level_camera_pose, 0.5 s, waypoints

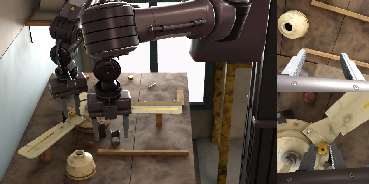R -237 782 1227, 1 100 0, -93 1 -37, 27. L -95 718 1009, 0 100 1, 99 0 13, 67. Base. Camera 861, -2 50 86, 100 3 0
R441696557501600500407501463027 L476680502500600501599500513067 B500500500

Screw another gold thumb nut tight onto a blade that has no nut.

R441696557501600500409501459009
